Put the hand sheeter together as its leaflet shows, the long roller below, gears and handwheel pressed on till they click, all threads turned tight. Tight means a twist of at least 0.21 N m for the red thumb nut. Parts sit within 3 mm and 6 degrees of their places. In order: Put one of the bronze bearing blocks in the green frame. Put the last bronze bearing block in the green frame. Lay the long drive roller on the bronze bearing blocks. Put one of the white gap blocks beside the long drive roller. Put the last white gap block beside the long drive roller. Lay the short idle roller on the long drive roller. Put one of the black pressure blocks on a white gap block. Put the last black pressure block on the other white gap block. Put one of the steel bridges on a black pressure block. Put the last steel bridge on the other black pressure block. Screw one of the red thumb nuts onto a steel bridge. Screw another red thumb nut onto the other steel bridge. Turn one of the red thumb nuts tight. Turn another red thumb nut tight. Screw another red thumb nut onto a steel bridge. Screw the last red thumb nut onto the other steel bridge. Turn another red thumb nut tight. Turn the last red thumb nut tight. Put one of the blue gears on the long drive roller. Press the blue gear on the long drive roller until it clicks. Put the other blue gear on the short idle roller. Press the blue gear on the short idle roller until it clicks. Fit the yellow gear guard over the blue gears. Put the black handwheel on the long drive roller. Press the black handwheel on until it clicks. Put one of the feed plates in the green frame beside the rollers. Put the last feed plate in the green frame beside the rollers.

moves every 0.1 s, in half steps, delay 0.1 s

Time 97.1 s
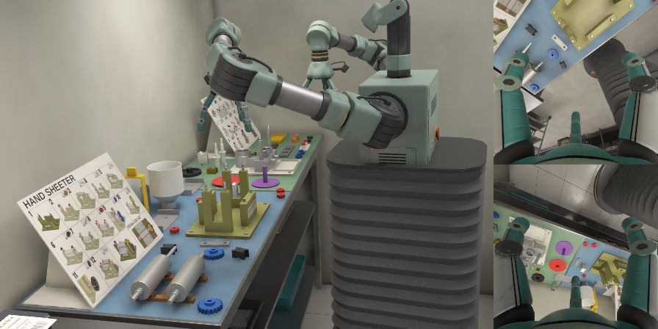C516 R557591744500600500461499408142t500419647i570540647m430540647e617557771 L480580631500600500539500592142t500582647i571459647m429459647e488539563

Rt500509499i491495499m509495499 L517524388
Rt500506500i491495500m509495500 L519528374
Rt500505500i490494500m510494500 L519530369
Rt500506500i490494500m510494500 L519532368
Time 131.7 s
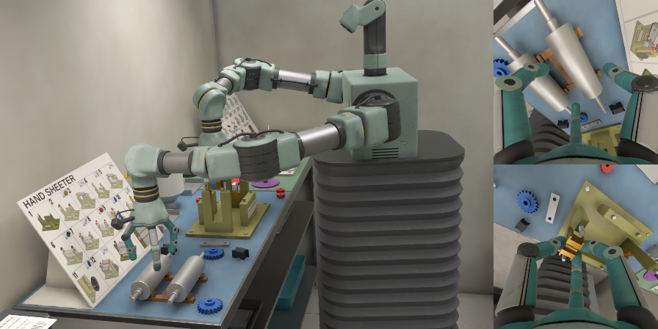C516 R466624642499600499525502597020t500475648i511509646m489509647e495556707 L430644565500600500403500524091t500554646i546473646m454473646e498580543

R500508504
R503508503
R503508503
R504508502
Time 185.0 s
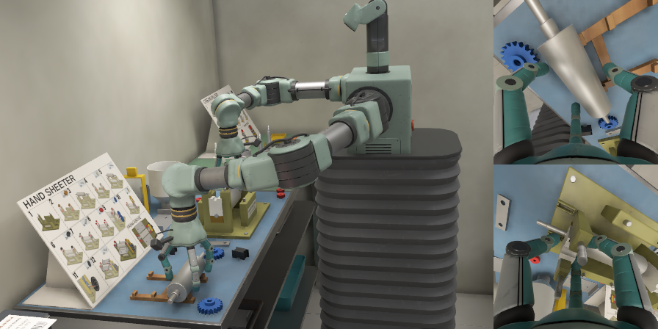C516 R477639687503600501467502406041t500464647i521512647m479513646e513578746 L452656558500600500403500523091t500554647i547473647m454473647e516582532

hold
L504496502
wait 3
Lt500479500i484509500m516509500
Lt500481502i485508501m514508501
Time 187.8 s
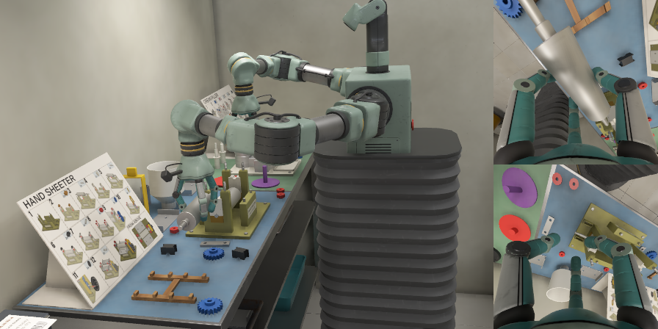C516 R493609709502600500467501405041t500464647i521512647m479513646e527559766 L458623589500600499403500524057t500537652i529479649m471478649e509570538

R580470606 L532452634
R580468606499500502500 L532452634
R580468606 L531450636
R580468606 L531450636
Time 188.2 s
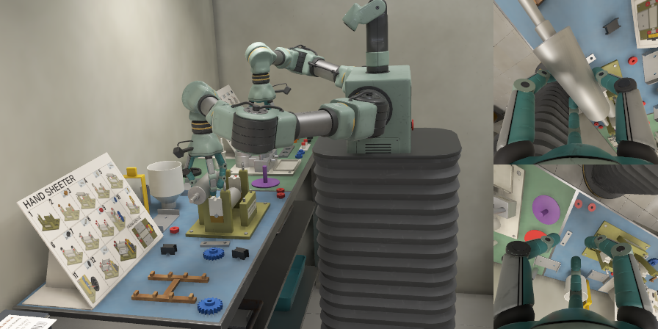C516 R507603728501600500467500405041t500464647i521512647m479513646e545557783 L463616614500600500403500525057t500537652i529479649m471478649e497567550

R580470606 L529450635
R580470606500500500500 L529454635
R578470605 L529458635500502500500
R574476599 L530478633
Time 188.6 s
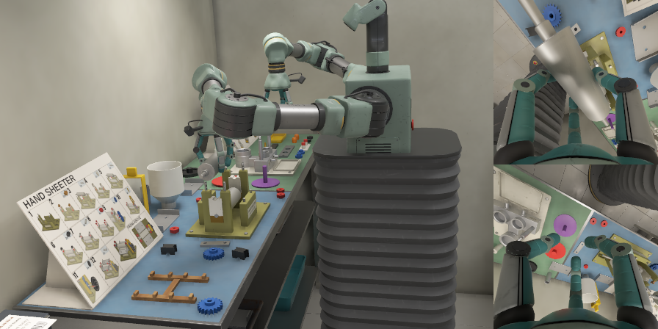C516 R521598748500600499467499405041t500464647i521512647m479513646e568556795 L469608640500600500403500525057t500537652i529479649m471478649e487562570

R568484588 L529506626
R550502563 L523550598e474548591
R532516539 L516580562e482572555
R514516514 L508582527e490570524
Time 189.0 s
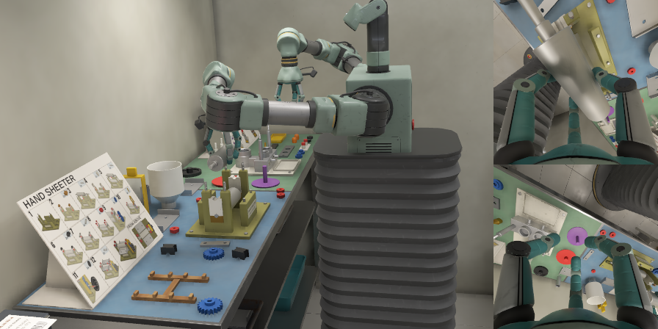C516 R533597764500600499467499405041t500464647i521512647m479513646e588558800 L473613662500600499403500526057t500537652i529479649m471478649e480563591

L504564506e496548509
L503532499502500501500e498526504
L503508497e499510502
hold
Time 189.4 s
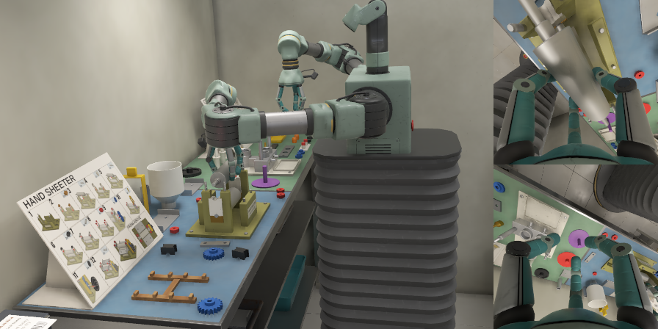C516 R533598765501600500468500405041t500464647i521512647m479513646e590560800 L474625664500600499403501525057t500537652i529479649m471478649e479573595

hold
hold
hold
L500494496502500501500
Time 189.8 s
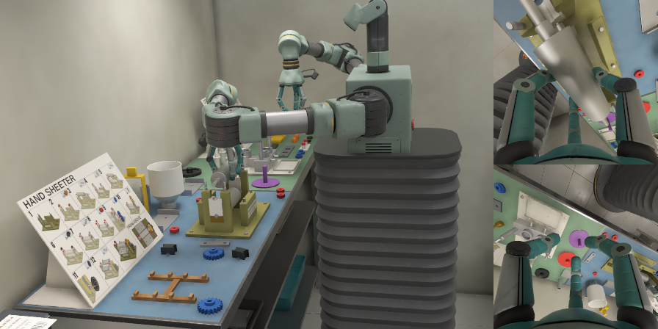C516 R533599765500600499467500405041t500464647i521512647m479513646e591560800 L474624664500600500403500526057t500537652i529479649m471478649e479574595

L502494496
hold
hold
hold
hold
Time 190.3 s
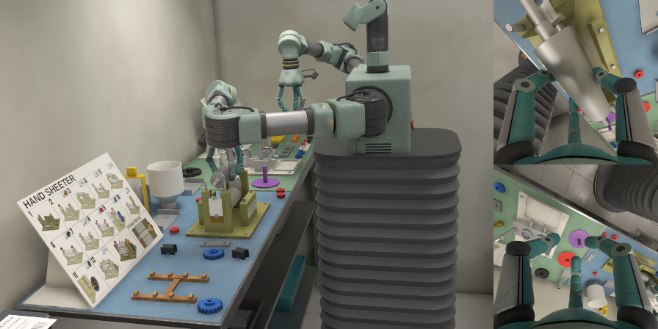C516 R533599765500600500467500405041t500464647i521512647m479513646e591560800 L474625664500600500403500526057t500537652i529479649m471478649e479574594

hold
R503496493 L500494494
hold
hold
R502496496
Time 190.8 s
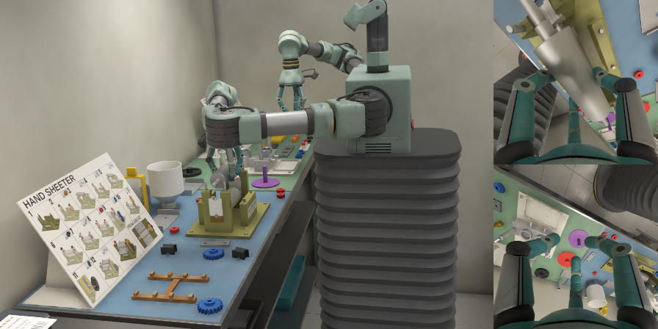C516 R533598764500600500467500405041t500464647i521512647m479513646e590560800 L474625664500600500403500526057t500537652i529479649m471478649e479574594

L503492497
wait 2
L503504499
L503520499
L503530499
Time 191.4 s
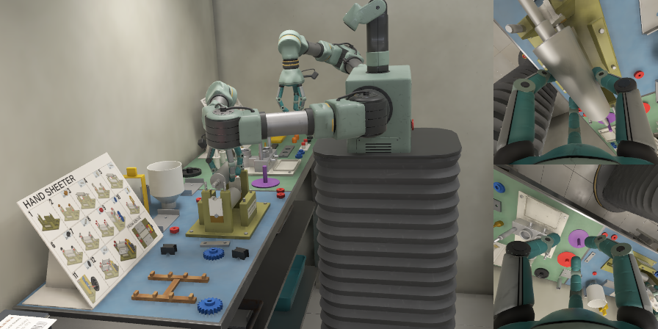C516 R533598764500600500467500405041t500464647i521512647m479513646e590560800 L474626664500600500403500526057t500537652i529479649m471478649e479574594

L503528499
L503516499
hold
hold
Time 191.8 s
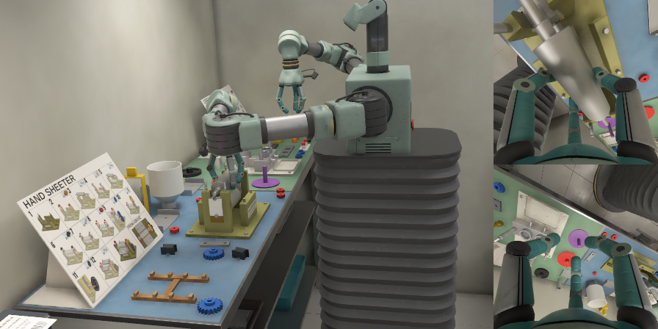C516 R533598764501600500467500405041t500464647i521512647m479513646e590560800 L474632664500600500403500526057t500537652i529479649m471478649e479578594

hold
L503494497
L502498496
L501502498502498501500
L501506498
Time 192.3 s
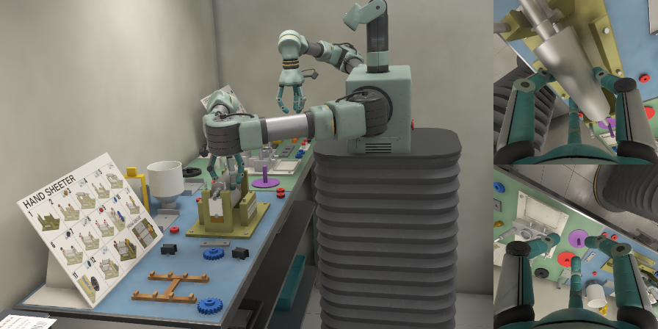C516 R533598764500600500467500405041t500464647i521512647m479513646e590560800 L474632664500600500403500526057t500537652i529479649m471478649e479579594

L503506499
L503506497
L503504497
L502504496
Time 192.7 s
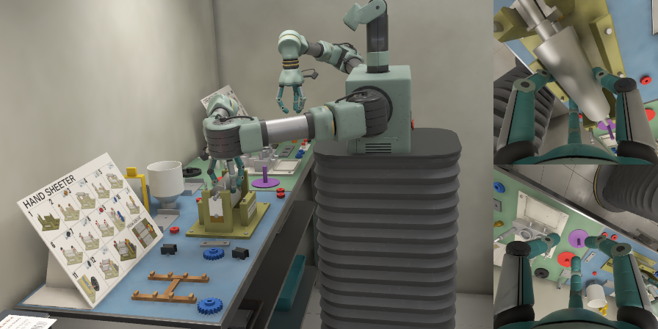C516 R533598764500600500467500405041t500464647i521512647m479513646e590560800 L474635664500600501403500525057t500537652i529479649m471478649e479581594

L501504498
hold
L502492496
hold
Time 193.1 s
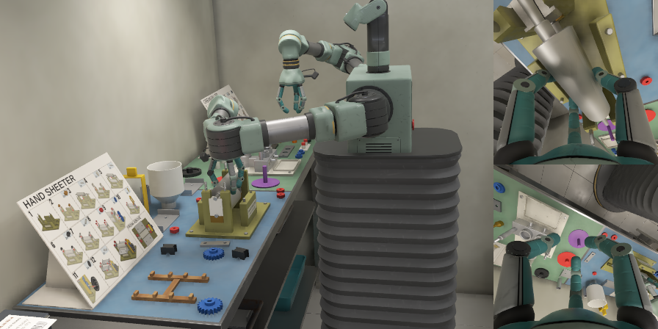C516 R534598764500600500467500405041t500464647i521512647m479513646e590560800 L474635664500600501403499525056t500536651i529479649m471478649e479581594

hold
hold
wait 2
Lt500501499i510494500m490494500
L503494499t500521498i516491500m484491500
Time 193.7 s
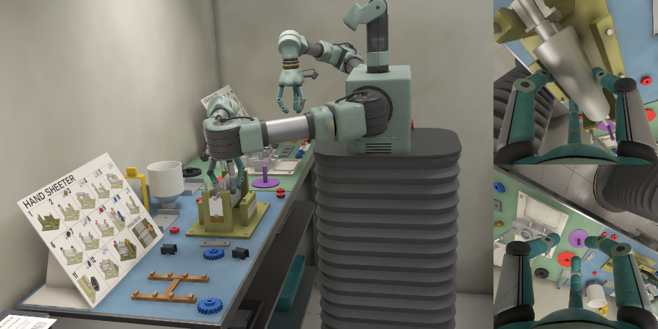C516 R533598764500600500467500405041t500464647i521512647m479513646e590560800 L474635664500600501403500525057t500537652i529479649m471478649e479581593

Lt500521498i517491500m483491500
L503502497t500521497i513493499m487493499
Lt500506497i502501498m498501498
Lt500496498i497505498m503505498
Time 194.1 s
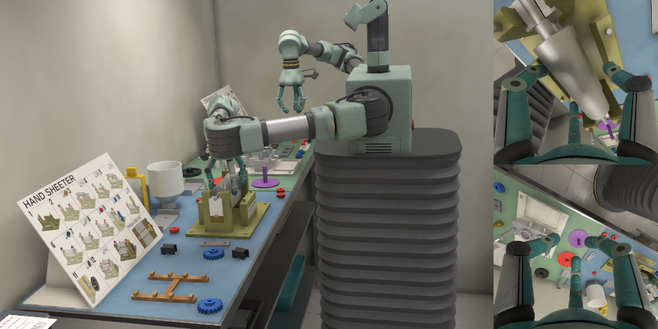C516 R533598764500600500467500405041t500464647i521512647m479513646e590560800 L474635664500600501403499525095t500557649i545470649m455469649e479581593

Lt500491499m504506499
Lt500492499i497503499m502504499
hold
Li499501500
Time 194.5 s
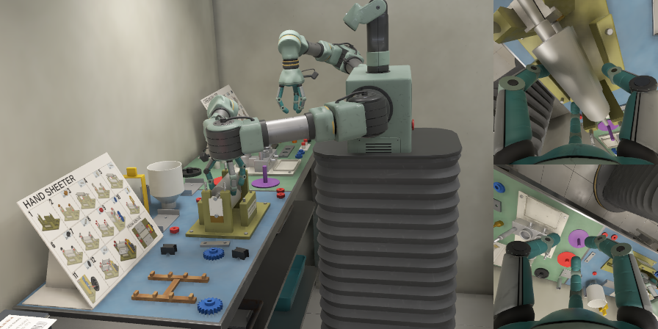C516 R533598764500600500467500405041t500464647i521512647m479513646e590560800 L474635664500600501403500525085t500552647i543474647m457474647e479581593

Lt500499500i500501500
hold
hold
L501470498500502500500t500492500i493504500m507504500
L498442495500504500500t500488500i490506500m510506500
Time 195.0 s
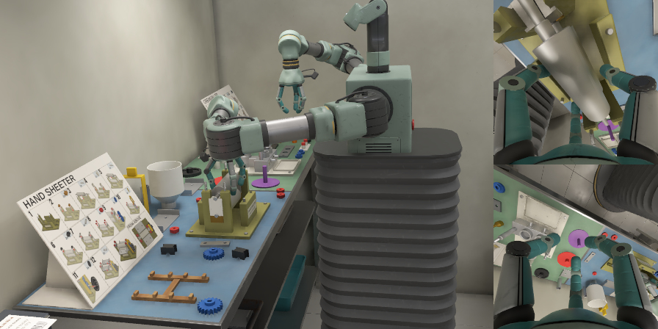C516 R533598764500600500467500405041t500464647i521512647m479513646e590560800 L474635664500600501403500525082t500549647i542475647m458475647e479581593

L489414485500516500500t500488500i490506500m510506500
L477404467500528500500t500488500i503499500m511507500
L459416447500542500500t500496499i496503499m504503499
L443440427500550500500t500487496i481511494m517510494
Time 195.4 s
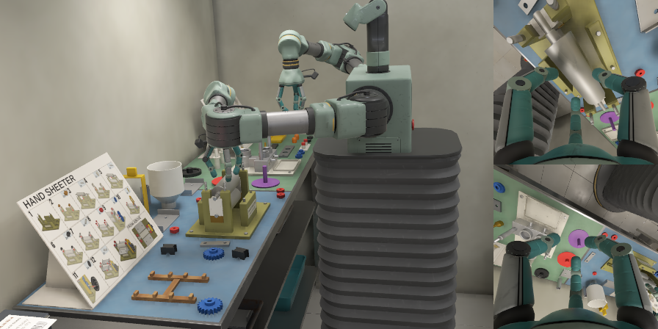C516 R533598765500600499467500405041t500464647i521512647m479513646e590560800 L472622662500600501406500534058t500536647i534480647m468481647e479571592

L434472417500556500500t500496500i492505500m504502500
L431492414500558500500t500494499i494503499m508504498
L433506416499560502500t500484495i485509493m519511492
L434512417499562502500t500498499i496502499m503502499
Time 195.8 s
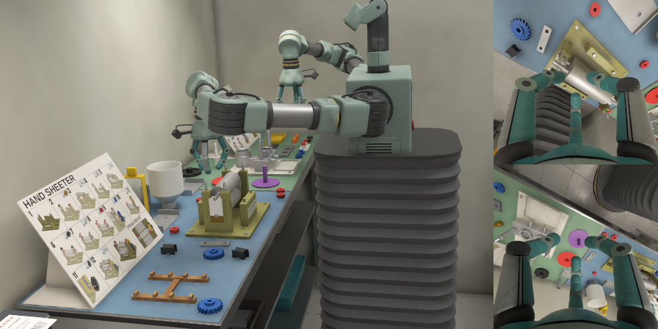C516 R533598764500600500467500405041t500464647i521512647m479513646e590560800 L460615648500600501422500563038t500527646i524486645m477487645e482563581

L436514418499562502500t500506503i504498503m492496504
L435514420499562502500t500511504m486492506
L435516420499562502500
L437524421500562500500
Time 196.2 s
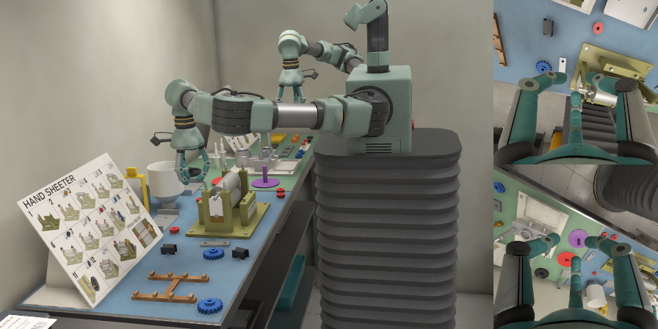C516 R533598764500600500467500405041t500464647i521512647m479513646e590560800 L447618633500600501453500588036t500527646i523487646m478487646e485562573

L438538423500562500500i501499500
L442556429500560500500
L451578439499556502500
L463596453499550502500
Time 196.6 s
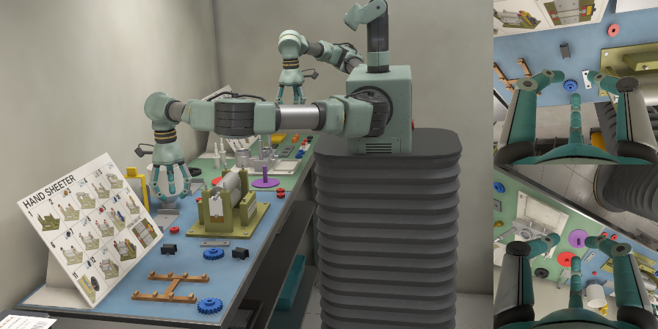C516 R533598764500600500467500405041t500464647i521512647m479513646e590560800 L435625619501600501490500600042t500529646i525486647m475486647e486564570

L480608470499540502500
L492608484499528502500
L499590493499516502500
L502566496
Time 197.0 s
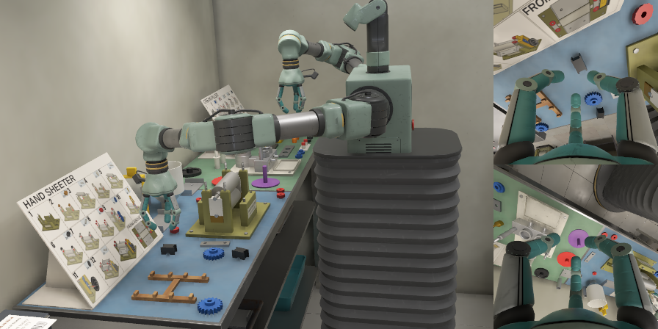C516 R533598764500600500467500405041t500464647i521512647m479513646e590560800 L430644613501600500517500598042t500529646i525485647m475486647e485574570

L503534499
hold
L502500501
hold
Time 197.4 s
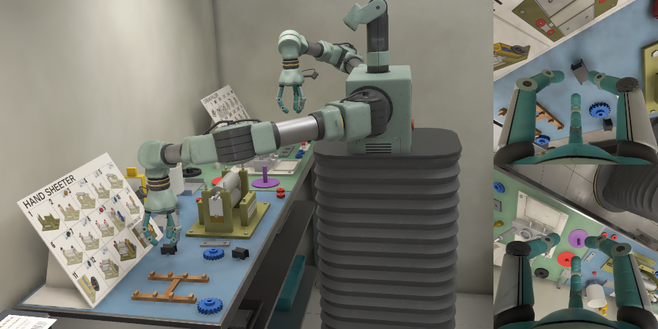C516 R533598764500600500467500405041t500464647i521512647m479513646e590560800 L430654612500600500520500598042t500529646i525485647m475486647e485579571

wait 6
Lt500507500i496502500m504502500
L502498501
Li497502500
hold
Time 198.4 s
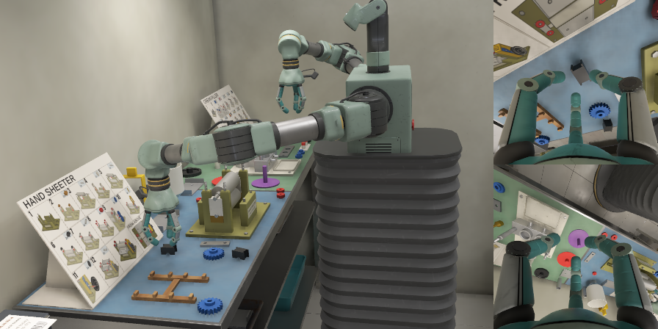C516 R533598764500600500467500405041t500464647i521512647m479513646e590560800 L430654612500600500520500598042t500534647i523487647m477487647e485579571

hold
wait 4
L505512498
L508526497
L508534497
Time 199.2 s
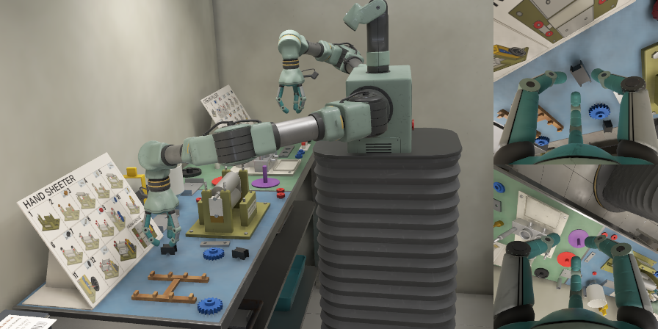C516 R533598764500600500467500405041t500464647i521512647m479513646e590560800 L430655613500600500520500598041t500536647i521488647m479488647e485579571

L505528498
L503516499
hold
hold
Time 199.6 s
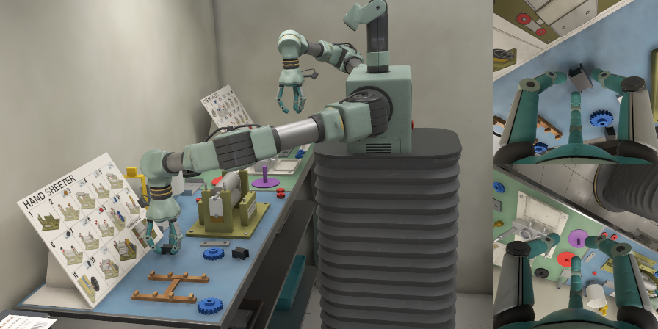C516 R533598764500600500467500405041t500464647i521512647m479513646e590560800 L430660612500600500520500598041t500536647i521488647m479488647e485583571

hold
Lt500487500i490506500m510506500
L503498499
hold
Lt500493499i494504499m506504499
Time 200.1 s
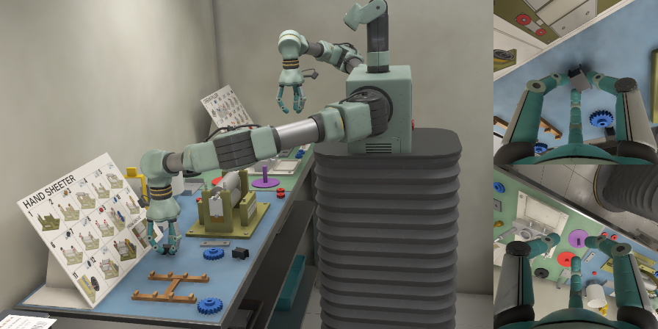C516 R533598764500600500467500405041t500464647i521512647m479513646e590560800 L430660613500600500520500598025t500527647i515491647m485491648e485583571

Lt500490498i492506498m508506497
Lt500486497i491508497m509508496
Lt500484495i490510495m510510494
Lt500481493i490511493m510512493
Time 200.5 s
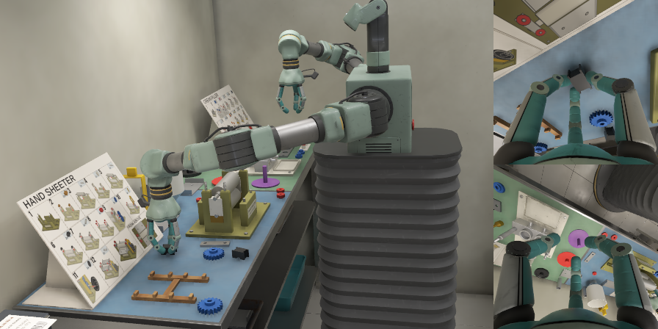C516 R533598764500600500467500405041t500464647i521512647m479513646e590560800 L430660613500600500520500598021t500526648i512491648m488491648e485583571

Lt500480491i493512493m509513492
hold
hold
hold
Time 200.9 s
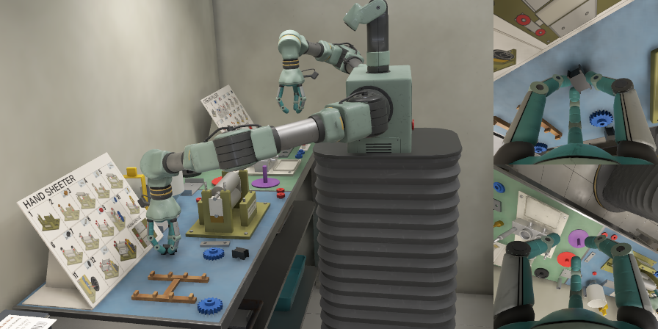C516 R533598764500600500467500405041t500464647i521512647m479513646e590560800 L430660613500600500520500598020t500525648i512491647m489491647e485583571

L503472499
L503442499
L502402501
L504378502502502501500
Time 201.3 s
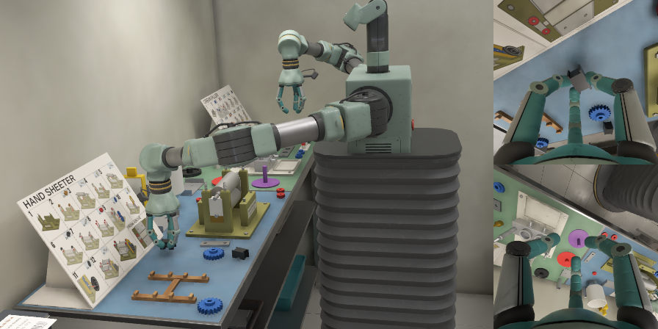C516 R533598764501600500467500405041t500464647i521512647m479513646e590560800 L430654613500600500520500598020t500525648i512491647m489491647e485580571

L511364511
L522366526
L538380554500502500500
L551400577e496452526
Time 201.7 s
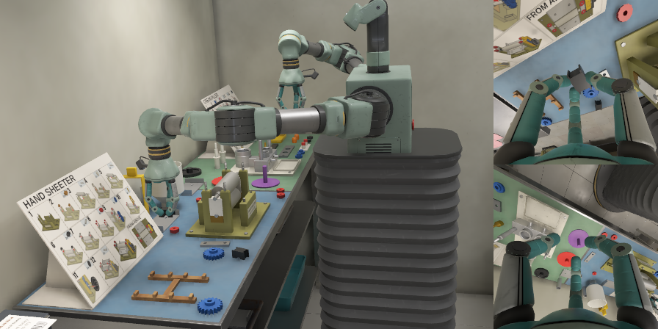C516 R533598764500600500467500405041t500464647i521512647m479513646e590560800 L433630616499600501521499598020t500525648i512491647m489491647e486567569

L564428597
L571450607500502500500
L576464615
L578470616501504498500
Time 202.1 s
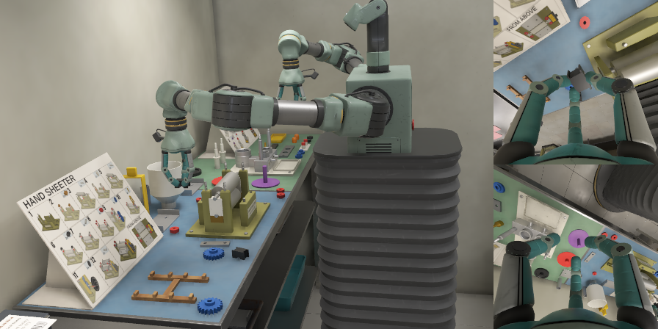C516 R533598764500600500467500405041t500464647i521512647m479513646e590560800 L444617634499600500522500597020t500525648i512491647m489491647e485559574

L578474616
L576474615
L576476615502502501500
L578476616
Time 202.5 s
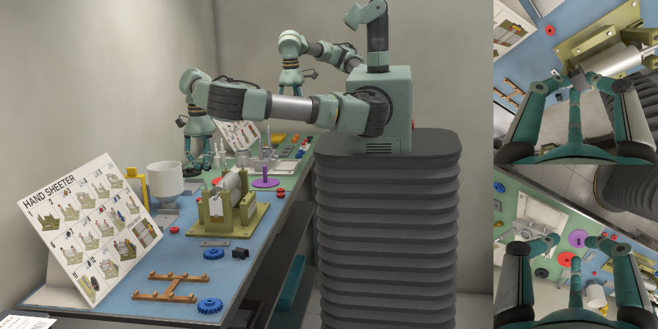C516 R533598764501600500467500405041t500464647i521512647m479513646e590560800 L458613656499600500524500597020t500525648i512491647m489491647e482556587

L578482616502502501500
L577494613
L566526598502502501500e494528590
L553554578e493548575
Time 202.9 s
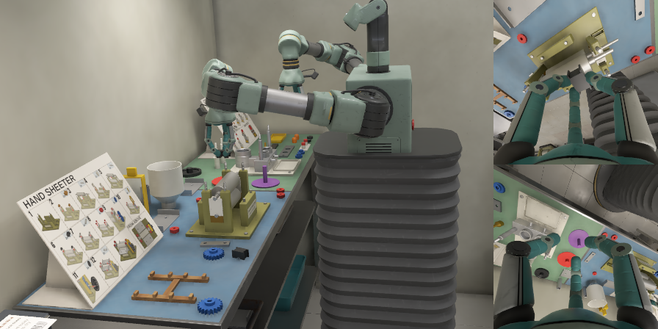C516 R533598764500600500467500405041t500464647i521512647m479513646e590560800 L472611678499600501525500597020t500525648i512491647m489491647e481554605

L533566546e493556549
L516556519
L506534502
hold
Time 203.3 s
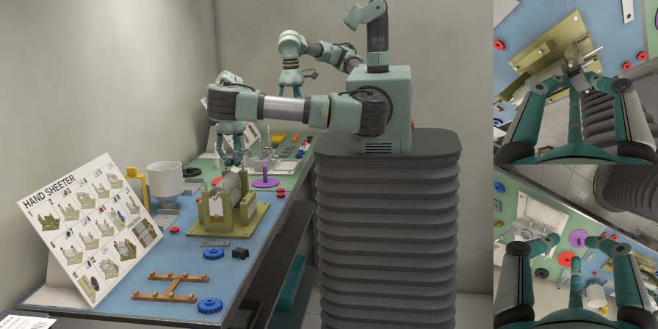C516 R533598764501600500467500405041t500464647i521512647m479513646e590560800 L478622687499600501526499597020t500525648i512491647m489491647e480562615

hold
hold
hold
hold
